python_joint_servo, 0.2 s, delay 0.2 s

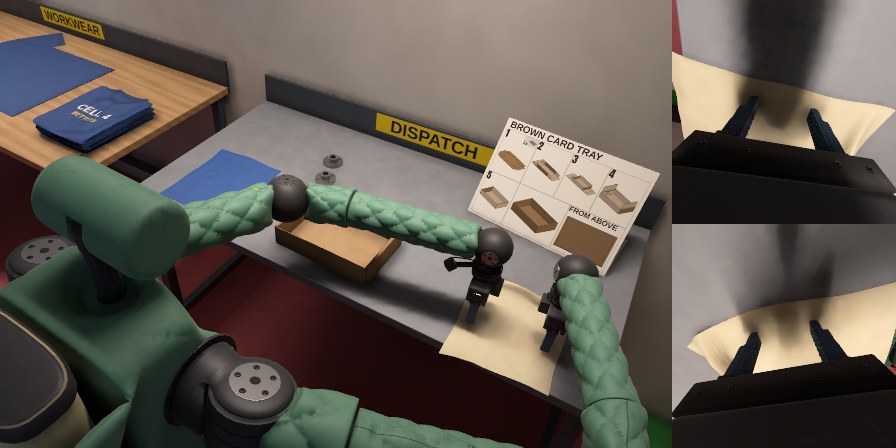R joints 74 72 -78 97 84 -88 -72, 745 -581 18, 0 0 -100, -99 -11 0, 69. L joints 82 -13 -88 67 81 -90 -4, 724 -403 18, -1 0 -100, 99 12 -1, 69. Torso joints 553. Base. Camera -216 -585 1054, 64 41 -65, 55 -83 2
right.servo_j([1.300, 1.258, -1.356, 1.691, 1.473, -1.531, -1.253])
right.gripper.move(0.069)
left.servo_j([1.437, -0.222, -1.530, 1.163, 1.421, -1.577, -0.073])
left.gripper.move(0.069)
torso.move(0.553)
base.move(0.000, 0.000, 0.000)

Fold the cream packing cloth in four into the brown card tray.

right.servo_j([1.296, 1.258, -1.357, 1.688, 1.472, -1.527, -1.262])
left.servo_j([1.434, -0.222, -1.532, 1.161, 1.419, -1.574, -0.074])
